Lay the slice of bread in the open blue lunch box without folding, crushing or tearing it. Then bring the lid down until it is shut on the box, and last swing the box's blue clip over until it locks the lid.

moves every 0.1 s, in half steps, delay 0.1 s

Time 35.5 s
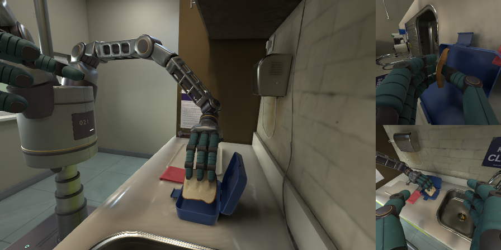C513 R435498330590535525524507403171t500397732i537596734m500596734r463596734e331371360 L514577382483558420515582556007t500518731i537484734m500484734r463484734e447454485

Rt500507500i500487500m500487500r500487500 L497536500522498494500
Rt500508500i500488500m500488500r500488500 L497532503527498492500
Rt500509499i500488500m500488500r500488500 L499530504527498492500
Rt500509499i500488500m500488500r500488500 L499524504525498494500
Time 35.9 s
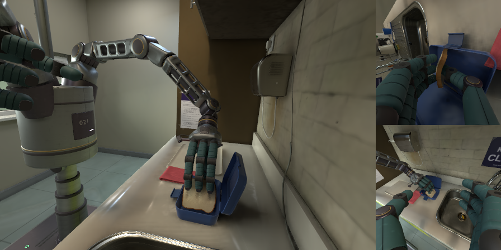C513 R435498330590535525524507403148t500405732i537582734m500582734r463582734e331371360 L513586382486570430518572567006t500518731i537484734m500484734r463484734e444455478

Rt500510500i500488500m500488500r500488500 L499512504517498497500
Rt500510500i500488500m500488500r500488500
Rt500512500i500488500m500488500r500488500
Rt500512500i500488500m500488500r500488500 L499494504500500497500
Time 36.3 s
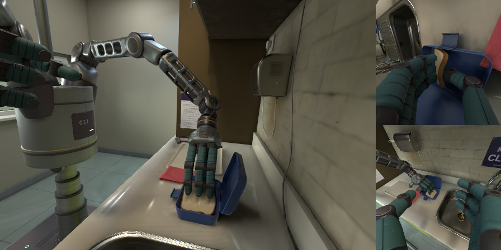C513 R435498330590535525524507403123t500416732i537567734m500567734r463567734e331371360 L514589382488576437518564574006t500518731i537484734m500484734r463484734e440454472

Rt500512500i500488500m500488500r500488500 L497496503
Rt500511500i500488500m500488500r500488500
Rt500511500i500488500m500488500r500488500
Rt500512500i500488500m500488500r500488500
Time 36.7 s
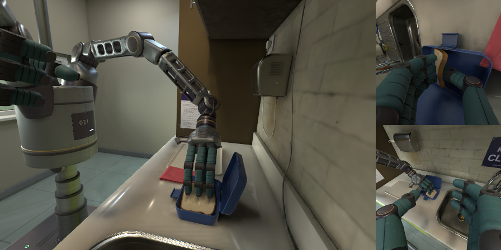C513 R435498330590535525524507403096t500429732i537553734m500553734r463553734e331371360 L514589382489577437519564574006t500518731i537484734m500484734r463484734e440453472

R497494506t500512500i500489500m500489500r500489500
R497492506t500512500i500495500m500495500r500495500
R497492506t500512500i500496500m500496500r500496500 L497494503
Rt500512500i500498500m500498500r500498500
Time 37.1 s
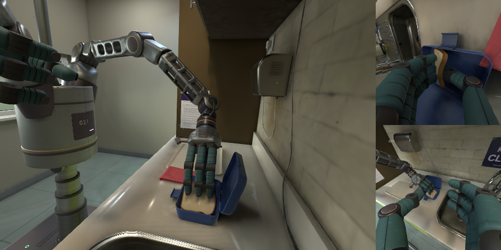C513 R435498330590535525524507403072t500442732i537542734m500542734r463542734e330370360 L514589383489577437519564574006t500518731i537484734m500484734r463484734e440453472

Rt500512500
Rt500502500
Rt500501500
Rt500504500 L496496499506500500500t500502500i500497500m500498500r500498500
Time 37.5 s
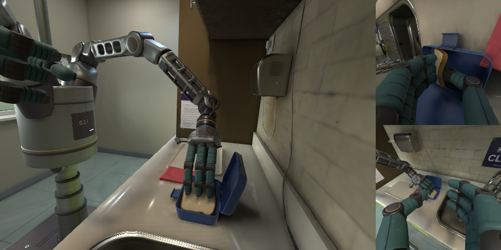C513 R435498331590535525524507403060t500452732i537541734m500541734r463541734e330370360 L514589382489577437519564574006t500518731i537484734m500484734r463484734e440453472

Rt500507499i500498500m500498500r500498500 L496494493513500498500t500510501i500490501m500490501r500490501
Rt500501500i500499500m500499500r500499500 L493494490517500497500t500518501i500483501m500483501r500482501
Rt500501500 L496496496520500494500t500518500i500484500m500483500r500483500
Rt500501500i500501500m500501500r500501500 L496498502521498495500t500512500i500489500r500488500
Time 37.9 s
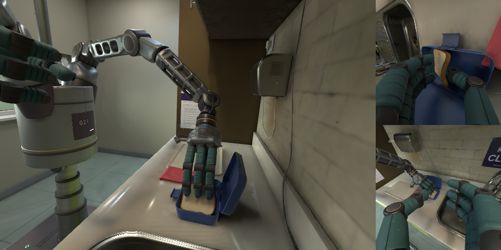C513 R435498330590535525524507403056t500455732i537539734m500539734r463539734e330370360 L513589381490582444520557580029t500529732i537472735m500472735r463473735e437453467

Rt500502500 L499496504521498495500
L499496507518500495500
L497494509518500495500
L498490511515500495500
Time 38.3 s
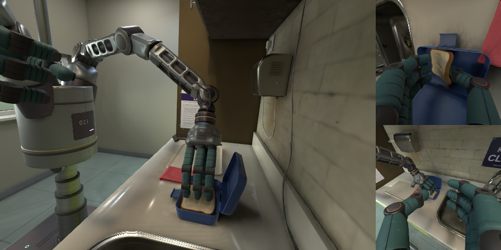C513 R435498331590535525524507403056t500456732i537540734m500540734r463540734e330370361 L513589382493589455521545587045t500538732i537465734m500465734r463465734e432452460

R499496504 L499482513
R510500510496498502500 L502476518
R530506518489494506500 L502470524
R553516525482490510500 L504458528496500502500
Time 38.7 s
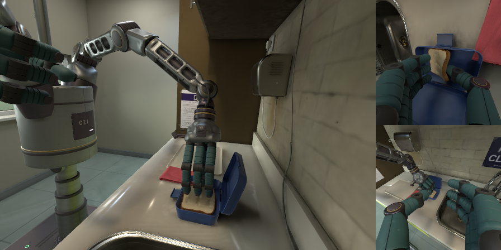C513 R437498331590536525525506403055t500456732i537540734m500540734r463540734e331370361 L514586385495592460522540589045t500538732i537465734m500465734r463465734e429449457

R570522530476488513500 L505448532492500503500
R582526536471486516500 L507434548486500503500
R585528539468486517500 L505424565485502505500
R586526540468486517500 L498424581485498505500e526424569
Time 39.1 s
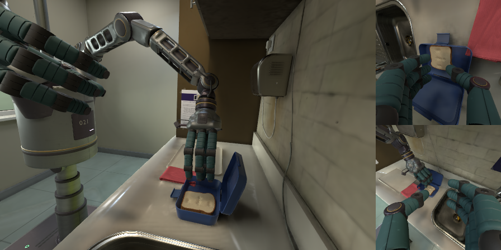C513 R452505337583549527535492407055t500456732i537540734m500540734r463540734e336370362 L515575392494588454521547586045t500538732i537465734m500465734r463465734e431438462

R585528541468486517500 L491434585486490506500
R586528540467486518500 L486452591490482505500
R585530539467488518500 L480464597492476503500
R586528537468488517500 L476470604494472503500
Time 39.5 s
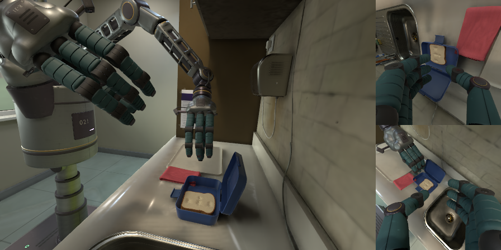C513 R470512344573564524548478415055t500456732i537540734m500540734r463540734e346370365 L513564409498583445513555583045t500538732i537465734m500465734r463465734e434418476

R586528540468486517500 L474472610494472503500
R588528541466486515500 L474474610496474504500
R589528540466486515500 L474476613496476504500
R588528541466486515500e598520551 L474474610496478504500
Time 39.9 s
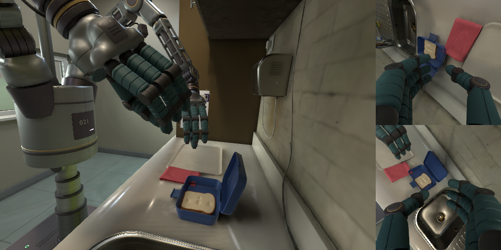C513 R487520351562576517560467427055t500457732i537540734m500540734r463540734e361372370 L509558431510581442495559581045t500538732i537465734m500465734r463465734e432400492

R588530541466486515500e599524558 L475474611497476503500
R588530541466488515500e604530568 L474474610496476502500
R586530540466488515500e610534582 L474476610494476503500
R588530541465486514500e613540596 L474476610494476503500
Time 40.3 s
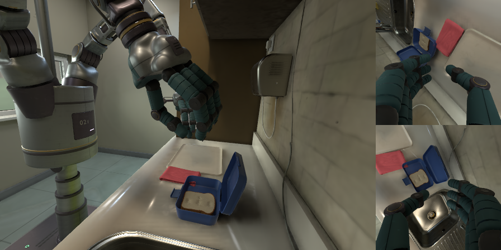C513 R506527358551586507572462443055t500457732i537540734m500540734r463540734e381376382 L504553454521578442481562576045t500538732i537465734m500465734r463465734e430388509

R588532541465486514500 L475476608494476503500
R576530536465486514500 L472476608496476502500
R562522534466486512500 L472476608496476502500e482474554
R560522532473486511500 L473476604494476503500e482478549
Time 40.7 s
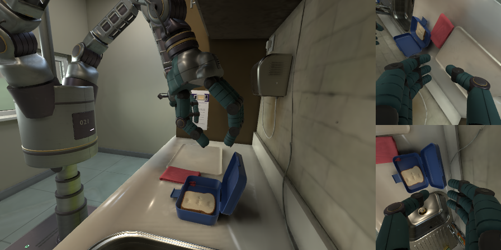C513 R522534365541591493583460460055t500457732i537540734m500540734r463540734e402385402 L499549476532576443467565569045t500538732i537465734m500465734r463465734e426380524

R569530538485486508500 L476476598494478503500e484482546
R576538539495486506500 L481482581497482503500
R575542540499486504500 L486486561499486501500
R562534534500486503500 L493492534499490501500
